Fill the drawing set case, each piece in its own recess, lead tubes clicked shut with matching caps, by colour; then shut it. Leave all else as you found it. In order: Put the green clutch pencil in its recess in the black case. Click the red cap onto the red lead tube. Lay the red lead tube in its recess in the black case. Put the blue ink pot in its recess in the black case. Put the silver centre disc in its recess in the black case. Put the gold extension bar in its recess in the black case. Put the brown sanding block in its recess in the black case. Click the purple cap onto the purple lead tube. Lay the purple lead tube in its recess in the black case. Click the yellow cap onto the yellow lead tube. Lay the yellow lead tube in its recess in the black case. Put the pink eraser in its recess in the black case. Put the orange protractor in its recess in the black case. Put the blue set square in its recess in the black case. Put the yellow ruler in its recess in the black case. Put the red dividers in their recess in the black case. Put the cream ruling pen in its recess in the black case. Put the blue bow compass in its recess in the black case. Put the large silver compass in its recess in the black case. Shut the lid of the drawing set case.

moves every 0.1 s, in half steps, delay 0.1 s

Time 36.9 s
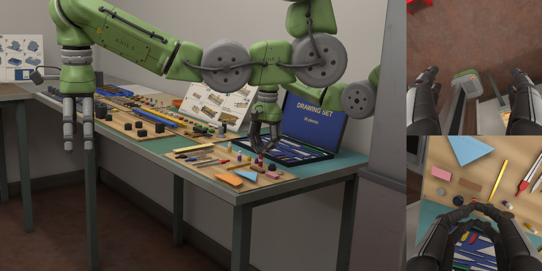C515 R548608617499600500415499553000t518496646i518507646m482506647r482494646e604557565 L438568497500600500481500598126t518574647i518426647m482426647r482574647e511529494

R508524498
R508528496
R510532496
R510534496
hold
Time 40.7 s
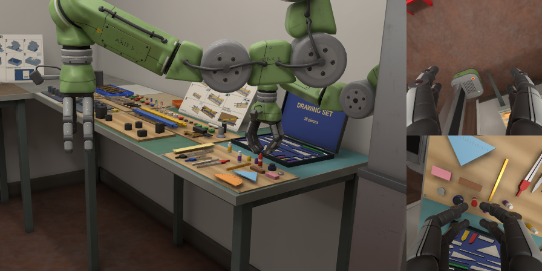C515 R547609618500600500415500553019t519482646i518517646m482517646r482483646e603557565 L438568497500600500481500598126t518574647i518426647m482426647r482574647e511529494

R502522500
R502512500
R502506500
hold
hold
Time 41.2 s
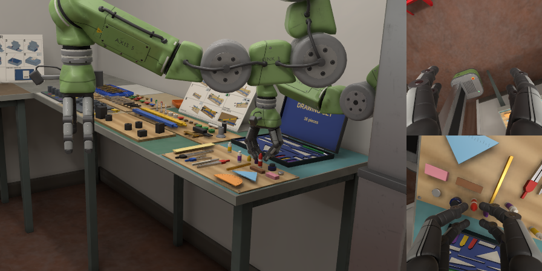C515 R547613618500600500415500552018t519482646i518517647m482517646r482483646e603558565 L438568497500600500481500598126t518574647i518426647m482426647r482574647e511529494

hold
Rt500504500i500495500m500496500r500504500
hold
Ri500495500m500496500r500504500
Rt500504500m500497500r500503500
Rt500501499i500496498m500498499r500502499
Rt500504498i500491496m500493497r500507497
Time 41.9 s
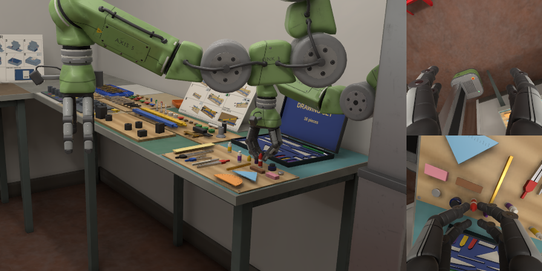C515 R547613618500600500415500553011t519486646i518513647m482513646r482487646e603558565 L438568497500600500481500598126t518574647i518426647m482426647r482574647e511529494

Rt500507497i500486494m500489495r500511495
Rt500508497i500488495
Rt500509497
Rm500494498r500506498
hold
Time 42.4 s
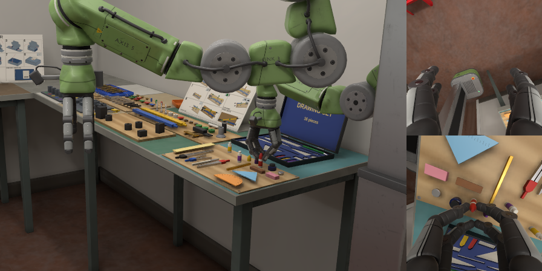C515 R547613618500600500415500553008t519486646i518510646m482506643r482494644e603558565 L438568497500600500481500598126t518574647i518426647m482426647r482574647e511529494

hold
R504496498
R504494498
R502488500
R504482502
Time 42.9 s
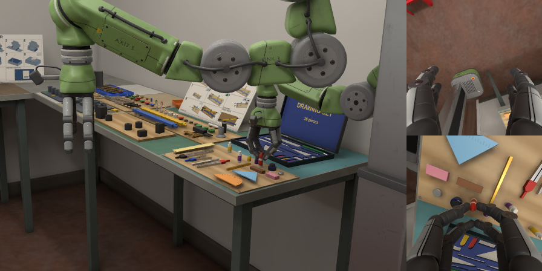C515 R547612618500600500415500553008t519487646i518510646m482506644r482494644e603558565 L438568497500600500481500598126t518574647i518426647m482426647r482574647e511529494

R510472510500504500500
R518468522500510500500
R534474546500526500500
R551488568500542500500
R557496576500548500500
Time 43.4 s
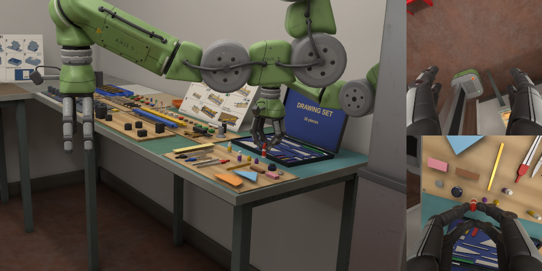C515 R552606624500600500422500563008t519487646i518510646m482506644r482494644e603556567 L438568497500600500481500598126t518574647i518426647m482426647r482574647e511529494

R553502570500544500500
R542504558500536500500
R534506544500528500500
R522508528502516500500
R514510514
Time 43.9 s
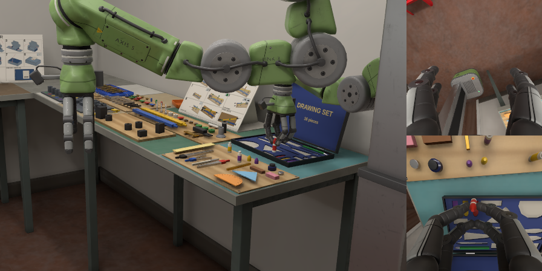C515 R563607640500600499447500585008t519487646i518510646m482506644r482494644e604555575 L438568497500600500481500598126t518574647i518426647m482426647r482574647e511529494

hold
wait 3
R502500500
hold
hold
hold
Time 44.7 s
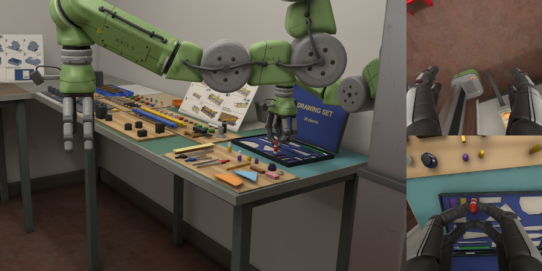C515 R564608641500600500447500585008t519487646i518510646m482506644r482494644e605556576 L438568497500600500481500598126t518574647i518426647m482426647r482574647e511529494

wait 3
R506506502t500509496i500490496
R510514504
R510518504
R504514502500500500500
R502510500
R504508500
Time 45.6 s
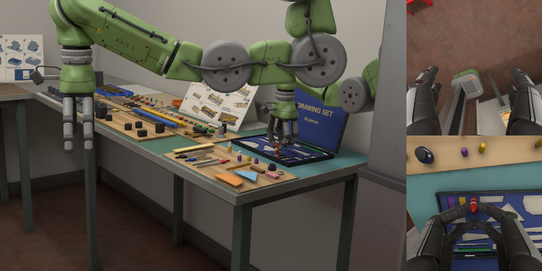C515 R565611642500600500447500585008t519487646i518511646m482506644r482494644e605556576 L438568497500600500481500598126t518574647i518426647m482426647r482574647e511529494

R512504504
R520500510
R524502514
R524508514
R522512512
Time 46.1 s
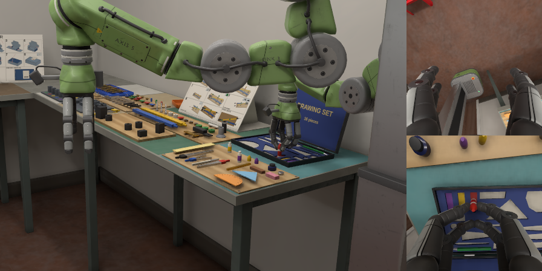C515 R568613643500600500447500585008t519487646i518511646m482506644r482494644e606557577 L438568497500600500481500598126t518574647i518426647m482426647r482574647e511529494

R520518510
R512520504
R502520496
R492514494
R490510492
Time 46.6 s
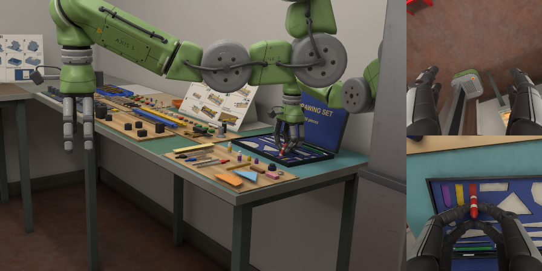C515 R571615646500600500447500585008t518488645i518512646m482506644r482494644e607557577 L438568497500600500481500598126t518574647i518426647m482426647r482574647e511529494

R492506490
R496506492t500505498i500491497m500496498r500505498
Rt500502499i500497499m500499499r500502499
Rt500499500i500501500m500501500r500499500
Rt500499500i500502500m500501500
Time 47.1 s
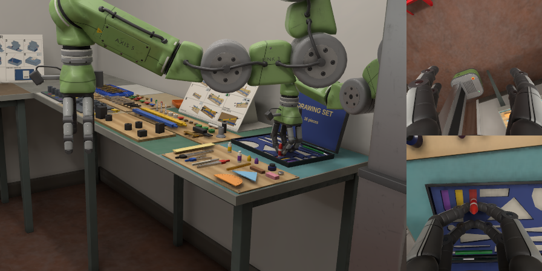C515 R569616644500600500447500585008t518488645i518511646m482507644r482494644e606557577 L438568497500600500481500598126t518574647i518426647m482426647r482574647e511529494

Rt500498500m500501500r500498500
Rt500499500
hold
Ri500502500m500505501r500495501
Rt500499501m500506502r500494502
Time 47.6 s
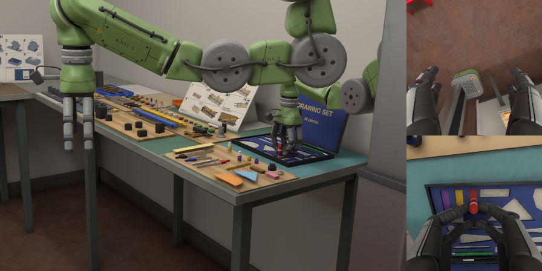C515 R569617644500600500447500585011t518486645i518513646m482508644r482492644e606557577 L438568497500600500481500598126t518574647i518426647m482426647r482574647e511529494

Ri500502500m500507502r500494502
Ri500502501r500496502
R502498498500500498500t500496501i500504501m500506501r500494501
R500492496506500490500
R496484496514500480500i500503500
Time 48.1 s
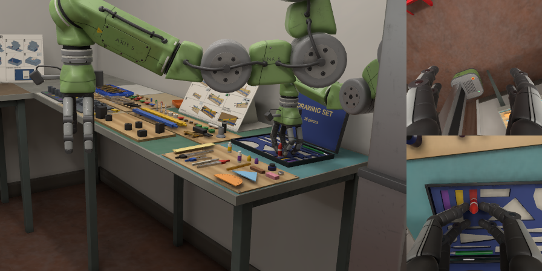C515 R569617644501600500447500585018t518483646i518517647m482516646r482484647e606557577 L438568497500600500481500598126t518574647i518426647m482426647r482574647e511529494

R494480494518500472500
R492478492520500468500
R490482490522500466500
R490484492522500466500
R494488494520500468500
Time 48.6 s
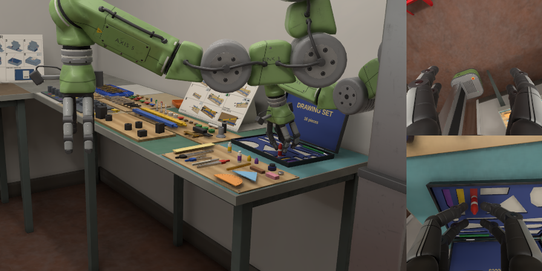C515 R568612643527595517447500585022t518481647i518519647m482519647r482481647e601556574 L438568497500600500481500598126t518574647i518426647m482426647r482574647e511529494

R496492496518500470500
R498496498512500480500
hold
hold
hold
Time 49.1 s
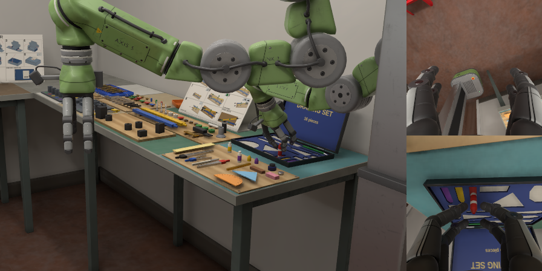C515 R567610643543586526447500585022t518481647i518519647m482519647r482481647e596555573 L437568497500600500481500598126t518574647i518426647m482426647r482574647e511529494

Rt500505500i500495500m500495500r500505500
hold
Rt500505500i500495500m500495500r500505500
Rt500504500i500495500m500495500r500505500
Rt500504498i500495498m500495498r500505498
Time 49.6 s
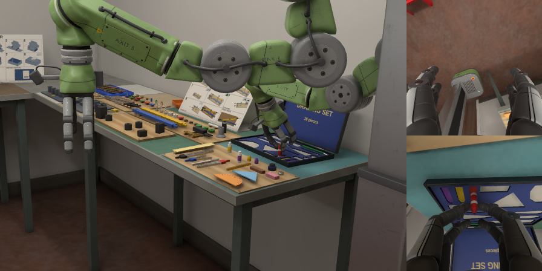C515 R567610643543586526447500585012t518486647i518515647m482514647r482486647e596555573 L438568497500600500481500598126t518574647i518426647m482426647r482574647e511529494

Rt500507497i500490496m500490496r500510496
Rt500507497i500490496
hold
hold
R504496498500500502500
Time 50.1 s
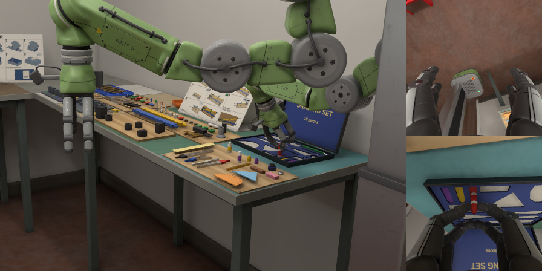C515 R567610643543586526447500585008t518488646i518512646m482507644r482493644e596555573 L438568497500600500481500598126t518574647i518426647m482426647r482574647e511529494

R504494498496500506500
R504494500490500514500
R504494502484500524500
R506496502482500530500
R506500502482500532500
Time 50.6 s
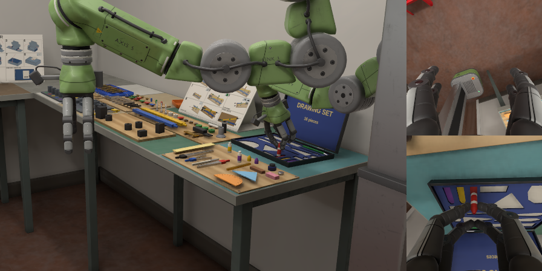C515 R567609643532593519447500585008t518488646i518512646m482507644r482493644e598555573 L438568497500600500481500598126t518574647i518426647m482426647r482574647e511529494

R506502500480500532500
R506502500480500532500
R504502500480500530500
R504504500484500526500
R504502500490500518500
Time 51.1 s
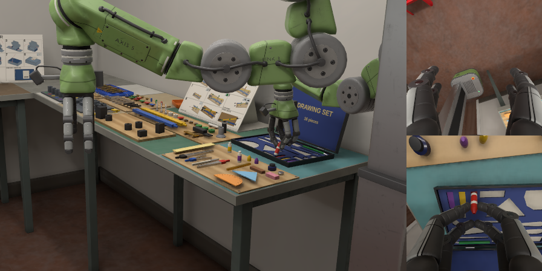C515 R567610643505600503447500585008t518488646i518512646m482507644r482493644e604556575 L438568497500600500481500598126t518574647i518426647m482426647r482574647e511529494

R504502500
hold
hold
R500502498
R500508498
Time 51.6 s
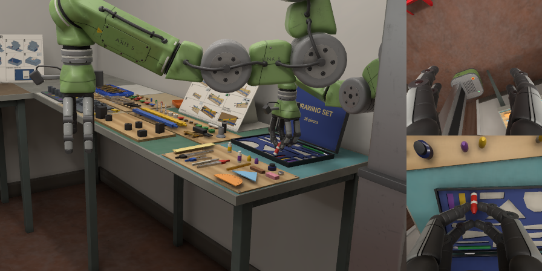C515 R567611643500600500447500585008t518488646i518512646m482507644r482493644e606557576 L438568497500600500481500598126t518574647i518426647m482426647r482574647e511529494

R502508500
R504508502
R512508506
R520512510
R522514512
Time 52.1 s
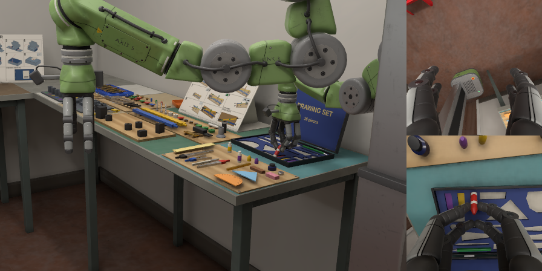C515 R568613643500600500447500585008t518488646i518512646m482507644r482493644e606557576 L438568497500600500481500598126t518574647i518426647m482426647r482574647e511529494

R520514510
R516512508500500500500
R510510504
R500506498
R492502492
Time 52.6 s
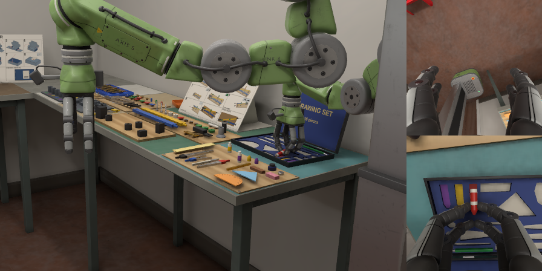C515 R571617645500600500447500585008t518488646i518512646m482507644r482493644e607557577 L438568497500600500481500598126t518574647i518426647m482426647r482574647e511529494

R490500492
R492500492
R496498496
hold
hold
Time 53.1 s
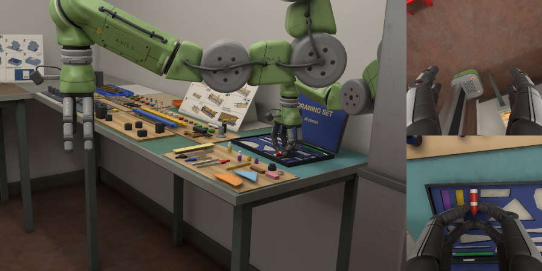C515 R569617644500600500447500585008t518488646i518512646m482507644r482493644e606558576 L438568497500600500481500598126t518574647i518426647m482426647r482574647e511529494

hold
Rt500503499i500496499m500498500r500502500
Rt500499500i500499500m500499500r500501500
Ri500501500m500501500r500499500
Rt500498500i500502500m500502500r500498500
Rt500498500i500502500m500503500r500497500
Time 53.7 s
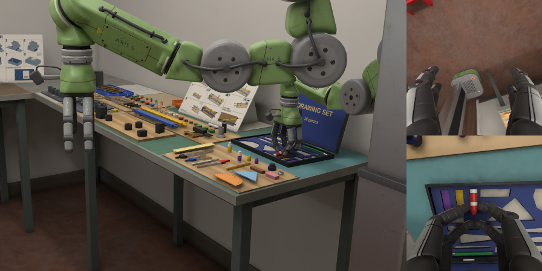C515 R569617644500600500447500585011t518486646i518513646m482507644r482492644e606558577 L438568497500600500481500598126t518574647i518426647m482426647r482574647e511529494

hold
Rm500503500r500497500
Ri500501500m500505501r500496501
Rm500505502r500495502
Rt500499500i500501500m500505502
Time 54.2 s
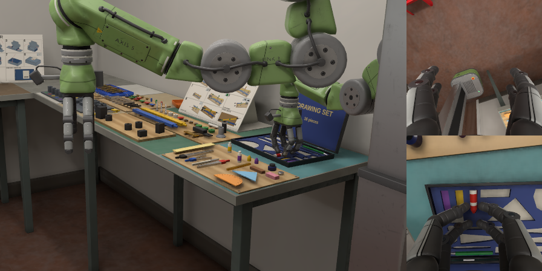C515 R569617644500600500447500585015t518485646i518515646m482512645r482488645e606558577 L438568497500600500481500598126t518574647i518426647m482426647r482574647e511529494

Rr500497501
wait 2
R500484496r500499500
R498470492500496500500t500497500i500503500m500503500r500496500
R490464478500480500500t500493500i500508500m500508500r500492500
R482470462500462500500
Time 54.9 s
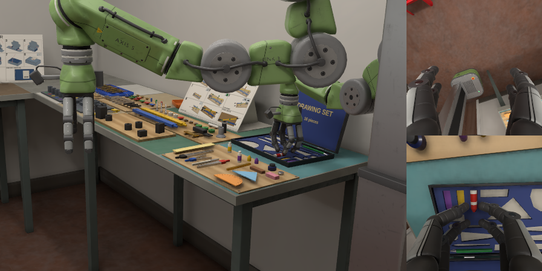C515 R569614644500600500446500584017t518483646i518516647m482516646r482484646e606557576 L438568497500600500481500598126t518574647i518426647m482426647r482574647e511529494

R476480448500442500500
R472488442498430500500
R472496440498424500500
R470500440500424500500
R472500442500426500500
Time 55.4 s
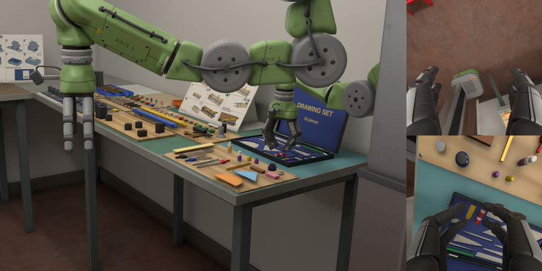C515 R562609631500600500412500548031t518477647i518524647m482523646r482477646e607558569 L438568497500600500481500598126t518574647i518426647m482426647r482574647e511529494

R474500446500430500500
R478502452498438500500
R480502458498446500500
R482504462498458500500e502492486 Le500502500
R484508468500468502500
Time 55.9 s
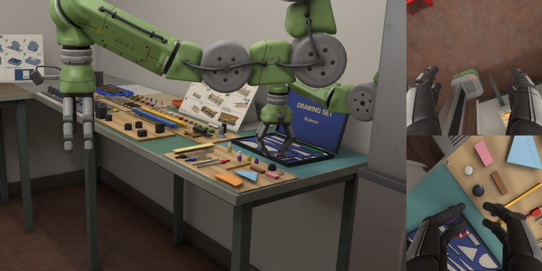C515 R555610618500600500400500492031t518477647i518524647m482524646r482477646e608558563 L438568497500600500481500598126t518574647i518426647m482426647r482574647e511529494

R490512478500482502500
R498514488
R500508496
hold
hold
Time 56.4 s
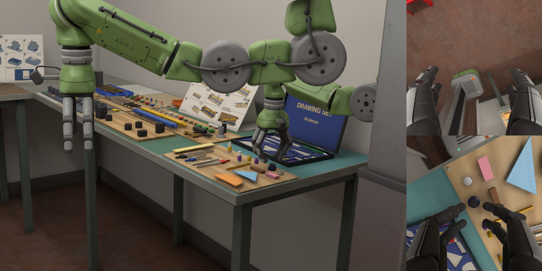C515 R552613613500600500403500477031t518477647i518524647m482524646r482477646e608558560 L438568497500600500481500598126t518574647i518426647m482426647r482574647e511529494

hold
hold
hold
R504500500
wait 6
R504508500
R504518500
R504522500
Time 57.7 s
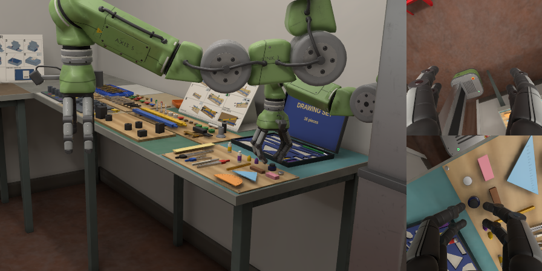C515 R553614614500600500403500477031t518477646i518524647m482524646r482477646e608558560 L438568497500600500481500598126t518574647i518426647m482426647r482574647e511529494

R502520500500500500500
R504516500
R504510498
hold
R502500498
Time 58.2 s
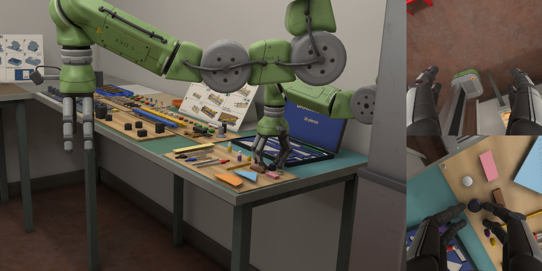C515 R553618614500600500403500477031t518477646i518524647m482524646r482477646e609559560 L438568497500600500481500598126t518574647i518426647m482426647r482574647e511529494

hold
Rt500505500i500495500m500495500r500504500
hold
Rt500505500i500495500r500504500
Rt500501500i500498500m500499500
Rt500504498i500493497m500495498r500506498
hold
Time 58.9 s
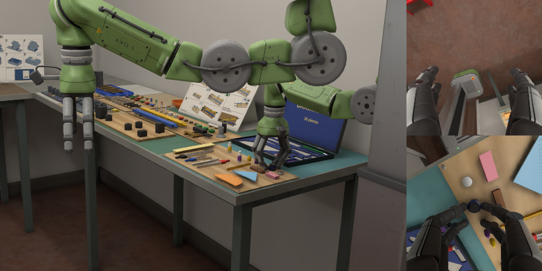C515 R553618613500600500403500477024t518481647i518520647m482519646r482481646e609559560 L438568497500600500481500598126t518574647i518426647m482426647r482574647e511529494

Rt500505498i500492497m500494498r500506498
Ri500494499
Rm500498500
hold
hold
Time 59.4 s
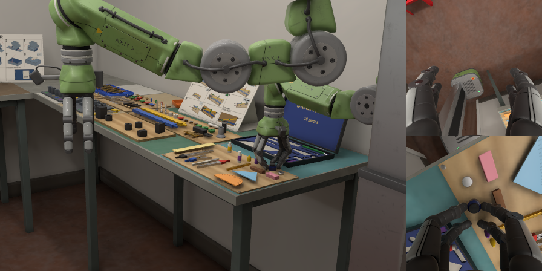C515 R553618613500600500403500477022t518481646i518519646m482513644r482487644e609559560 L438568497500600500481500598126t518574647i518426647m482426647r482574647e511529494

R502496500
R502494500
R502488500
R504482500
R508474506500498500500
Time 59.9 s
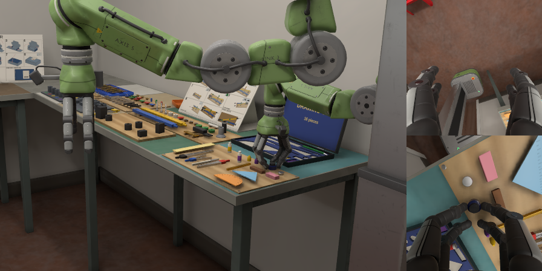C515 R553617614500600500403500477022t518481646i518519647m482513645r482487644e609559560 L438568497500600500481500598126t518574647i518426647m482426647r482574647e511529494

R518470514500494500500
R538472532500480500500
R558482548500464500500
R574494561500452500500
R581500567500448500500
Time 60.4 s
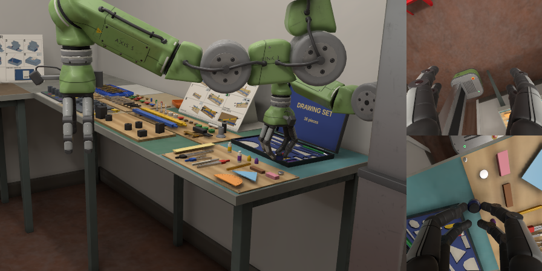C515 R560611619500600500407500464022t518481646i518519647m482513645r482487644e610557562 L438568497500600500481500598126t518574647i518426647m482426647r482574647e511529494

R579500567500448498500
R572500561502452498500
R562500554502458498500
R554502544502464500500
R544502536500472500500
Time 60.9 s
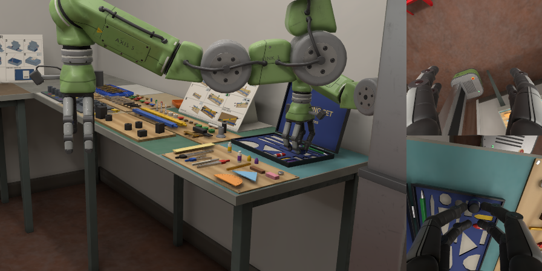C515 R578611635500600500430500429022t518481646i518519647m482513645r482487644e613555567 L438568497500600500481500598126t518574647i518426647m482426647r482574647e511529494

R536506528500480500500
R522506520502490498500
R512510508
hold
R502502500500500500500
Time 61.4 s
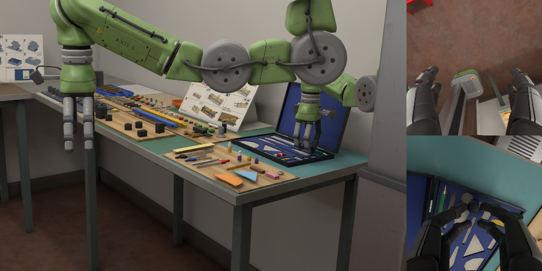C515 R586613642500600500442500419022t518481646i518519647m482513645r482487644e614554570 L438567497500600500481500598126t518574647i518426647m482426647r482574647e511529494

hold
Ri500493497
hold
hold
hold
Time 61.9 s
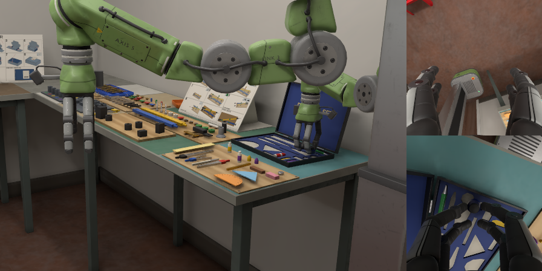C515 R586613642500600500442500419022t518481646i518519646m482513645r482487644e614554571 L438568497500600500481500598126t518574647i518426647m482426647r482574647e511529494

hold
R502500498
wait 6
R508500502
R516502506
R518508508
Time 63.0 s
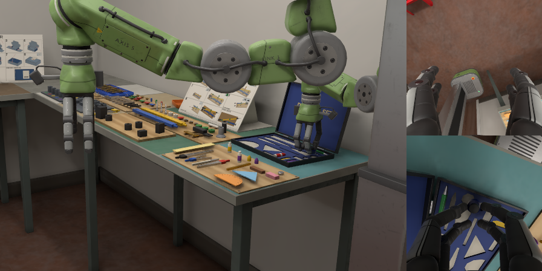C515 R586614642500600500442500419022t518481646i518519646m482513645r482487644e614555571 L438568497500600500481500598126t518574647i518426647m482426647r482574647e511529494

R516510508
R510512504
R506510502
R502508500
R502504500t500504499i500495499
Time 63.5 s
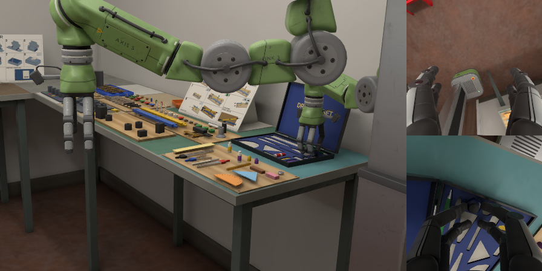C515 R589616644500600500442500419022t518481646i518519646m482513645r482487644e614555571 L438568497500600500481500598126t518574647i518426647m482426647r482574647e511529494

Rt500501500i500498500
Rt500499500i500501500m500501500r500499500
Rt500499500i500501500m500502500r500498500
Rt500498499i500502499m500503500r500497500
Rt500498500i500502500m500503500r500497500
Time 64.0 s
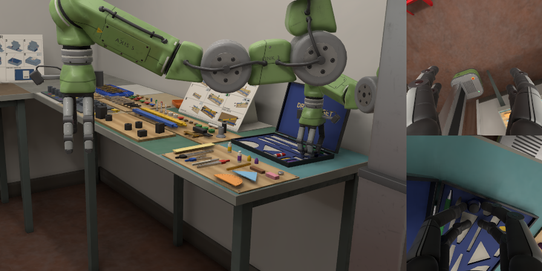C515 R589617644500600500442500419025t518480646i518521646m482514645r482486644e614555571 L438568497500600500481500598126t518574647i518426647m482426647r482574647e511529494

Rt500498500
Rm500505501r500495501
Rm500505501r500495501
Rm500505501r500495502
Rm500504501r500496501
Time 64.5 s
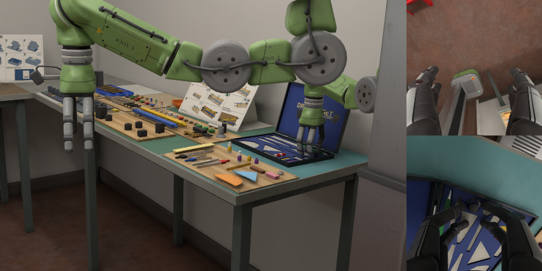C515 R589617644500600500442500419028t518478646i518522646m482520645r482481645e614555571 L438568497500600500481500598126t518574647i518426647m482426647r482574647e511529494

Rr500497501
hold
R502496498
R500484496t500499500
R496470492500504500500
R488466476500520500500
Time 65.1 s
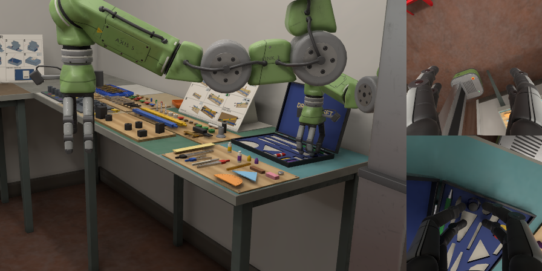C515 R589615644500600500442500419029t518477646i518522646m482522646r482477646e614555571 L438568497500600500481500598126t518574647i518426647m482426647r482574647e511529494

R478468462500540500500
R468476448500558500500
R464484444500566500500
R468492446498562502500
R472496454498554502500
